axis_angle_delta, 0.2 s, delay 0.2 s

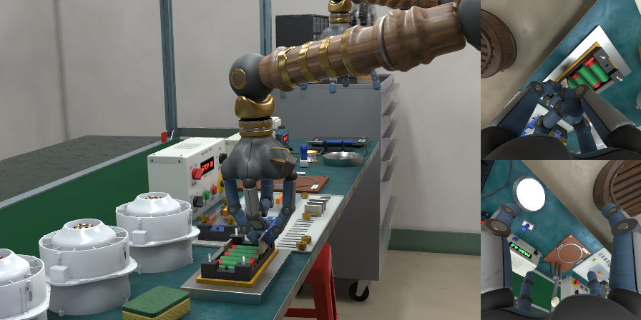R 621 -348 275, 0 0 -100, 0 100 0, 195, tips 0 -110 179, 109 0 179, 0 109 179, -109 0 179. L 602 543 75, -4 -1 -100, -1 100 0, 0, tips 0 -14 154, 9 -1 178, 0 25 113, -11 0 179. Base. Camera 272 1627 426, 32 -93 -18, -95 -32 -3

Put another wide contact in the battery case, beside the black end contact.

right position: 0.0 0.0 0.0; thumb: 0.0 0.0 0.0; middle: 0.0 0.0 0.0; ring: 0.0 0.0 0.0
left position: -0.2 0.3 -0.6; rotation: -0.71 -0.70 -0.05 6.7; thumb: 0.0 -0.2 -0.1; index: -0.5 0.0 -0.3; middle: 0.0 0.1 0.0; ring: 0.5 0.0 -0.2
base: 0.0 0.0 0.0
